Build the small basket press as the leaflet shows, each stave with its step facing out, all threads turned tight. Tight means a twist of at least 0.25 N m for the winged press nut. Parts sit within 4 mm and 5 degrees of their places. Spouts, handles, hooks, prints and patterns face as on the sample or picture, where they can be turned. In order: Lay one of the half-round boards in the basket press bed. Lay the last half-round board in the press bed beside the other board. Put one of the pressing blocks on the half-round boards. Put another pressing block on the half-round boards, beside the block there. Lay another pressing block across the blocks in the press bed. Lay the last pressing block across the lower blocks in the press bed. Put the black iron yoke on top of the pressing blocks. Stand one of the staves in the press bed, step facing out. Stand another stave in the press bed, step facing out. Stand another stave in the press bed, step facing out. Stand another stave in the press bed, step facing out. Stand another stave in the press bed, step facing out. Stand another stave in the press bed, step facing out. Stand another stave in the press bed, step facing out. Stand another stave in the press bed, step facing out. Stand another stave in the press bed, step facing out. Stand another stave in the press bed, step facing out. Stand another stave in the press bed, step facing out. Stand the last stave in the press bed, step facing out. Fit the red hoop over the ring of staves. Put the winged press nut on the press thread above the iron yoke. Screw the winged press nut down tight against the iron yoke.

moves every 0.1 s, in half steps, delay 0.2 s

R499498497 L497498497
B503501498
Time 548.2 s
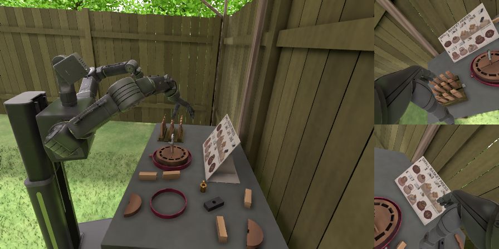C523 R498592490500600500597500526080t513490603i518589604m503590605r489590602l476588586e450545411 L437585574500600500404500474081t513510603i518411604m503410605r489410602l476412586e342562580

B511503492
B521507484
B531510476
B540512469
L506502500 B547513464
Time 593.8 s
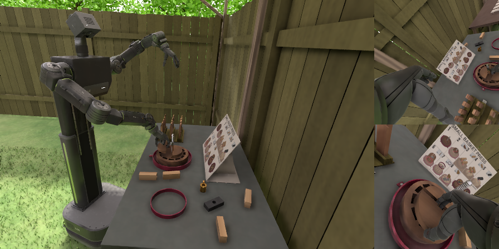C523 R467657523499600499600501497053t512507604i520575605m506570605r491535547l482535543e395585471 L472540596500600500408500538081t513510603i518411604m503410605r489410602l476412586e400516658

hold
hold
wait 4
R502508494
R507518492499500502500
R509524493
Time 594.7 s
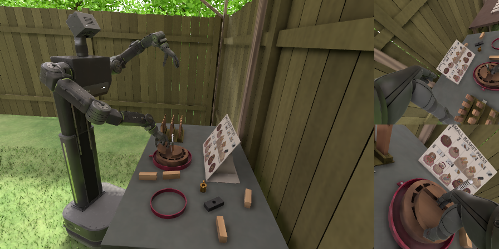C523 R467657522499600499600501498053t512507604i520575605m506570605r491535547l482535543e395585471 L472540596500600500408500538081t513510603i518411604m503410605r489410602l476412586e400516658

R507522494499500502500
R503520497
R499514497
R498510499
hold
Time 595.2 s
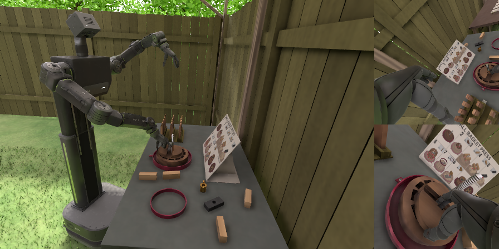C523 R469662521498600499600502497053t512506604i520575605m505570605r491535547l482535543e395587474 L472540596500600500408500538081t513510603i518411604m503410605r489410602l476412586e400516658

hold
hold
R498498499501500498500t501505500i500496500m500499500
R498496499500500494500t500501500i500500501m500499500
R498496499501500492500t500499500i500501500m500501500
R496494499499500491500t500498500i500502500m500502500
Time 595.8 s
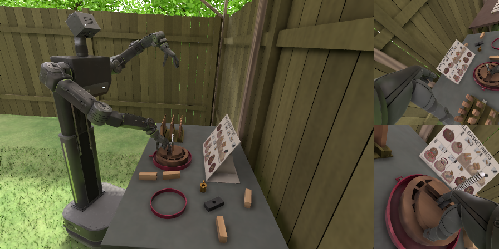C523 R469663521498600499600502497053t513506604i520575605m505570605r491535547l482535543e395588475 L472540596500600500408500538081t513510603i518411604m503410605r489410602l476412586e401516658

R496494499499500491500t500498500i500502500m500503500
R494494500500500489500t500497500i500503500m500504500
R494494500499500487500i500502500m500504500
R494494498499500482500i500499500m500505500r500500501l500500501
R494492500499500476500i500498500m500503500r500498503l500498504
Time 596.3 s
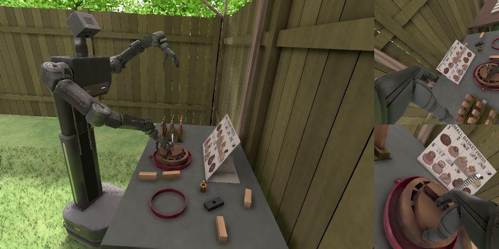C523 R469662521505600499600495497059t513503604i520578605m505572605r491535547l482535543e394589473 L472540596500600500408500538081t513510603i518411604m503410605r489410602l476412586e400516658

R492490499499500470500t500503500i500497500m500499500r500498508l501497507
R490490498499500465500i500499500m500498500r500499507l501498506e474524485
R487490499500500461500t500508500i500497500m500496499r500500503l501500502e472526489
R489494500500500463500t500504500i500495500m500496500r500500502l500500501
R491496501500500468500t500504500i500498500m500498500r500500501
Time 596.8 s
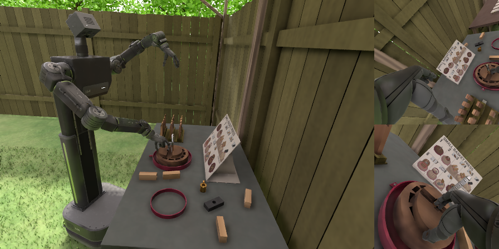C523 R469661521524597498597476498059t513504604i520577605m505575605r492533554l482533549e389593470 L472540596500600500408500538081t513510603i518411604m503410605r489410602l476412586e401516658

R497498501500500478500t500508500i500495500m500496500r500500499l500500499
R503500499499500487500m500496500r500500497l501500498
R507500499t500508500i500496500
R510502497t500506500m500497500r500500498l501500498
R512502498t500508499i500495500m500495499r500500498l501500498
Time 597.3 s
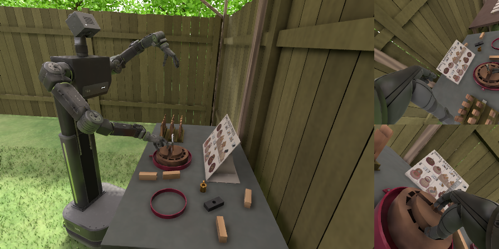C523 R468660521544590498590456498046t513512604i520571605m505570605r492534554l482533549e385597470 L472540596500600500408500538081t513510603i518411604m503410605r489410602l476412586e401516658

R513500499i500494500m500494499r500500498
R513498499t500495500i500497500m500499500r500501503l500500503
R512498498t500492501m500502501
R510498497t500491501
R507498499t500496500i500501500r500500502
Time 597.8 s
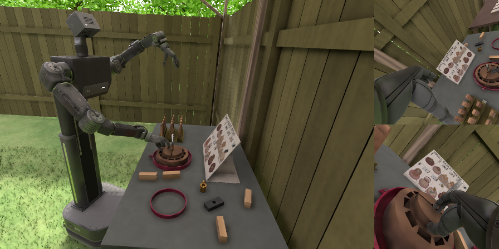C523 R471660521544590498590456498033t513519604i520565605m505563604r492533551l483533547e386598472 L472540596500600500408500538081t513510603i518411604m503410605r489410602l476412586e401516658

R503498499t500500499
Rt500502500
hold
Rt500503500
hold
R498498499t500500499i500503500m500504500
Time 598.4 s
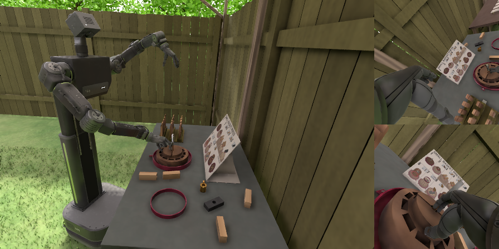C523 R473660521544590497590456498042t512511605i520566605m505566605r492534555l482533550e386597473 L472540596500600500408500538081t513510603i518411604m503410605r489410602l476412586e401516658

R492492499t500498500i500504500m500506500
R487484499501500498500m500507500
R485468500m500506500
R486454499t500499500m500503500e503482471
R490434498m500499500e510472465
R492416499m500498500e513462462
R496396500e516456461
